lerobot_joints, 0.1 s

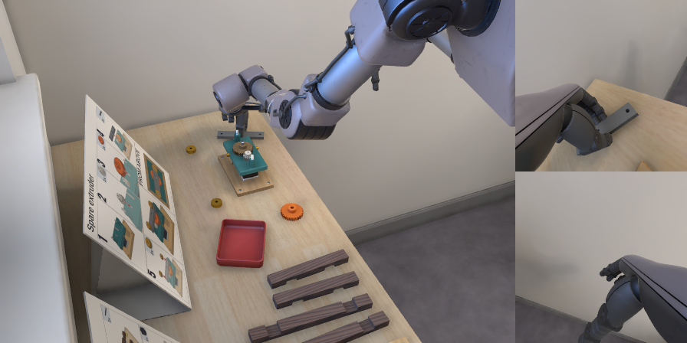R joints 30 -15 62 161 56 -171, 636 -9 973, 0 0 -100, 100 0 0, 96, tips 15 -12 123, 26 105 124, 5 106 125, -16 106 122, -40 102 103. L joints 24 14 54 32 -45 -32, 584 370 865, 0 0 -100, -97 25 0, 21, tips 15 -27 124, 22 -64 126, 5 -64 126, -12 -43 56, -28 -40 51. Torso joints 719. Base. Camera -570 559 1720, 75 -15 -65, -20 -98 0
{"right_j1.pos": 30.0, "right_j2.pos": -15.4, "right_j3.pos": 61.5, "right_j4.pos": 161.4, "right_j5.pos": 55.7, "right_j6.pos": -171.2, "right_grip.pos": 100, "right_thumb_x.pos": 15.0, "right_thumb_y.pos": -12.1, "right_thumb_z.pos": 123.1, "right_index_x.pos": 25.9, "right_index_y.pos": 105.4, "right_index_z.pos": 124.4, "right_middle_x.pos": 5.0, "right_middle_y.pos": 106.3, "right_middle_z.pos": 125.3, "right_ring_x.pos": -16.1, "right_ring_y.pos": 106.2, "right_ring_z.pos": 121.7, "right_little_x.pos": -39.7, "right_little_y.pos": 102.0, "right_little_z.pos": 103.2, "left_j1.pos": 24.2, "left_j2.pos": 13.6, "left_j3.pos": 53.6, "left_j4.pos": 32.0, "left_j5.pos": -45.3, "left_j6.pos": -32.3, "left_grip.pos": 22, "left_thumb_x.pos": 14.9, "left_thumb_y.pos": -27.4, "left_thumb_z.pos": 124.4, "left_index_x.pos": 21.9, "left_index_y.pos": -63.6, "left_index_z.pos": 125.7, "left_middle_x.pos": 5.0, "left_middle_y.pos": -63.5, "left_middle_z.pos": 125.7, "left_ring_x.pos": -11.8, "left_ring_y.pos": -43.0, "left_ring_z.pos": 55.8, "left_little_x.pos": -27.8, "left_little_y.pos": -40.5, "left_little_z.pos": 50.9, "t1.pos": 719.4, "forward.pos": 0.0, "left.pos": 0.0, "turn_left.pos": 0.0}

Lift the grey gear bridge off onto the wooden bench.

{"right_j1.pos": 30.0, "right_j2.pos": -15.4, "right_j3.pos": 61.6, "right_j4.pos": 161.4, "right_j5.pos": 55.8, "right_j6.pos": -171.2, "right_grip.pos": 100, "right_thumb_x.pos": 15.0, "right_thumb_y.pos": -12.0, "right_thumb_z.pos": 123.1, "right_index_x.pos": 25.9, "right_index_y.pos": 105.4, "right_index_z.pos": 124.4, "right_middle_x.pos": 5.0, "right_middle_y.pos": 106.3, "right_middle_z.pos": 125.3, "right_ring_x.pos": -16.1, "right_ring_y.pos": 106.2, "right_ring_z.pos": 121.8, "right_little_x.pos": -39.7, "right_little_y.pos": 102.0, "right_little_z.pos": 103.2, "left_j1.pos": 24.0, "left_j2.pos": 13.6, "left_j3.pos": 53.7, "left_j4.pos": 31.9, "left_j5.pos": -45.3, "left_j6.pos": -32.3, "left_grip.pos": 23, "left_thumb_x.pos": 14.9, "left_thumb_y.pos": -26.4, "left_thumb_z.pos": 124.4, "left_index_x.pos": 21.9, "left_index_y.pos": -64.3, "left_index_z.pos": 125.7, "left_middle_x.pos": 5.0, "left_middle_y.pos": -64.3, "left_middle_z.pos": 125.7, "left_ring_x.pos": -11.7, "left_ring_y.pos": -43.1, "left_ring_z.pos": 55.8, "left_little_x.pos": -27.6, "left_little_y.pos": -40.6, "left_little_z.pos": 51.0, "t1.pos": 719.3, "forward.pos": 0.0, "left.pos": 0.0, "turn_left.pos": 0.0}
